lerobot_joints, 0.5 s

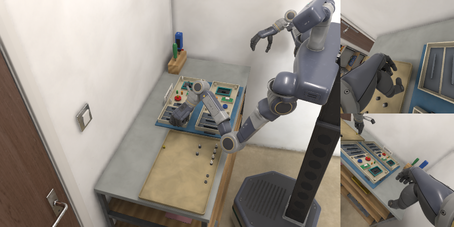R joints 89 47 -36 105 89 -108 -31, 353 -386 231, 11 22 -97, 84 50 21, 66, tips 14 6 125, 21 87 126, 4 87 125, -12 88 122, -28 89 109. L joints 24 38 -46 90 -9 -106 70, 540 245 78, 0 -1 -100, -56 -83 1, 11, tips 18 -28 106, 17 -66 108, 6 -43 74, -10 -40 66, -22 -39 60. Torso joints 589. Base. Camera -84 1281 1228, 41 -63 -66, -86 -51 -5
{"right_j1.pos": 89.0, "right_j2.pos": 47.0, "right_j3.pos": -36.2, "right_j4.pos": 105.0, "right_j5.pos": 88.8, "right_j6.pos": -107.5, "right_j7.pos": -30.6, "right_grip.pos": 69, "right_thumb_x.pos": 14.4, "right_thumb_y.pos": 6.4, "right_thumb_z.pos": 124.7, "right_index_x.pos": 21.0, "right_index_y.pos": 87.3, "right_index_z.pos": 125.6, "right_middle_x.pos": 4.0, "right_middle_y.pos": 87.3, "right_middle_z.pos": 125.1, "right_ring_x.pos": -12.4, "right_ring_y.pos": 87.9, "right_ring_z.pos": 121.7, "right_little_x.pos": -27.9, "right_little_y.pos": 89.4, "right_little_z.pos": 109.2, "left_j1.pos": 24.2, "left_j2.pos": 37.8, "left_j3.pos": -45.6, "left_j4.pos": 89.6, "left_j5.pos": -9.2, "left_j6.pos": -105.9, "left_j7.pos": 69.9, "left_grip.pos": 12, "left_thumb_x.pos": 17.5, "left_thumb_y.pos": -28.3, "left_thumb_z.pos": 106.3, "left_index_x.pos": 17.4, "left_index_y.pos": -65.7, "left_index_z.pos": 107.8, "left_middle_x.pos": 6.4, "left_middle_y.pos": -43.4, "left_middle_z.pos": 73.9, "left_ring_x.pos": -10.2, "left_ring_y.pos": -40.2, "left_ring_z.pos": 65.6, "left_little_x.pos": -21.6, "left_little_y.pos": -38.9, "left_little_z.pos": 59.6, "t1.pos": 588.6, "forward.pos": 0.0, "left.pos": 0.0, "turn_left.pos": 0.0}

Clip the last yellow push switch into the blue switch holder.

{"right_j1.pos": 89.0, "right_j2.pos": 47.0, "right_j3.pos": -36.2, "right_j4.pos": 105.0, "right_j5.pos": 88.8, "right_j6.pos": -107.6, "right_j7.pos": -30.6, "right_grip.pos": 69, "right_thumb_x.pos": 14.5, "right_thumb_y.pos": 6.1, "right_thumb_z.pos": 124.7, "right_index_x.pos": 21.0, "right_index_y.pos": 87.2, "right_index_z.pos": 125.7, "right_middle_x.pos": 4.1, "right_middle_y.pos": 87.1, "right_middle_z.pos": 125.3, "right_ring_x.pos": -12.5, "right_ring_y.pos": 88.6, "right_ring_z.pos": 121.7, "right_little_x.pos": -27.2, "right_little_y.pos": 90.3, "right_little_z.pos": 108.7, "left_j1.pos": 22.8, "left_j2.pos": 42.5, "left_j3.pos": -38.9, "left_j4.pos": 78.2, "left_j5.pos": -12.2, "left_j6.pos": -109.7, "left_j7.pos": 80.9, "left_grip.pos": 11, "left_thumb_x.pos": 17.5, "left_thumb_y.pos": -28.2, "left_thumb_z.pos": 106.4, "left_index_x.pos": 17.0, "left_index_y.pos": -65.1, "left_index_z.pos": 107.7, "left_middle_x.pos": 6.3, "left_middle_y.pos": -43.5, "left_middle_z.pos": 74.1, "left_ring_x.pos": -10.3, "left_ring_y.pos": -40.3, "left_ring_z.pos": 65.3, "left_little_x.pos": -21.4, "left_little_y.pos": -38.9, "left_little_z.pos": 59.7, "t1.pos": 588.5, "forward.pos": 0.0, "left.pos": 0.0, "turn_left.pos": 0.0}
